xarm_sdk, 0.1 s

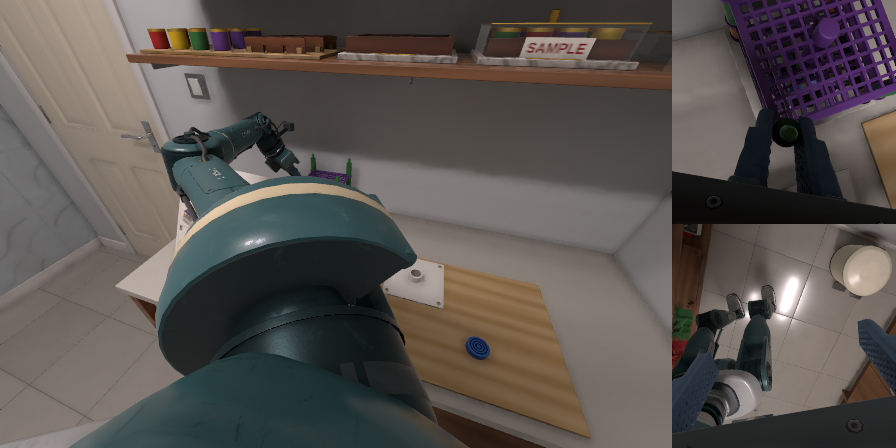R 284 -304 478, 0 0 -100, 0 -100 0, 110. L 92 844 197, 45 23 -86, 46 -89 1, 18. Base. Head 77 38. Camera 49 84 590, 18 77 -62, 97 -22 0
right.set_servo_cartesian([284.4, -304.4, 477.8, -180.0, 0.0, -0.1])
right.set_gripper_position(850)
left.set_servo_cartesian([92.5, 843.6, 197.4, 179.4, -30.4, 28.0])
left.set_gripper_position(137)
base.move(0.0, 0.0, 0.0)
head.move(77.1, 38.0)

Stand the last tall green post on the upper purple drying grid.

right.set_servo_cartesian([284.3, -304.5, 477.8, -180.0, 0.0, -0.1])
left.set_servo_cartesian([92.6, 843.6, 190.7, 179.4, -30.4, 28.0])
left.set_gripper_position(0)
head.move(77.0, 38.0)
